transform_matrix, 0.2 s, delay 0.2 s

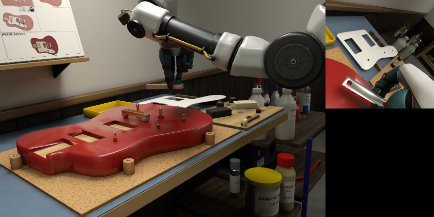R 529 -336 128, 0 0 -100, 4 -100 0, 15, tips 15 32 124, 24 62 126, 7 62 125, -10 43 56, -22 41 51. Base. Camera 221 414 258, 40 -89 -24, -91 -40 -4
matrix: 0.999 0.038 -0.001 0.529 0.038 -0.999 0.001 -0.336 -0.001 -0.001 -1.000 0.128; gripper: 0.015; thumb: 0.015 0.032 0.124; index: 0.024 0.062 0.126; middle: 0.007 0.062 0.125; ring: -0.010 0.043 0.056; little: -0.022 0.041 0.051
base: 0.000 0.000 0.000

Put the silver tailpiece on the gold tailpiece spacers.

matrix: 0.969 -0.247 -0.003 0.546 -0.247 -0.969 0.000 -0.279 -0.003 0.000 -1.000 0.118; gripper: 0.000; thumb: 0.017 0.050 0.119; index: 0.022 0.051 0.122; middle: 0.006 0.055 0.121; ring: -0.010 0.042 0.056; little: -0.021 0.041 0.051
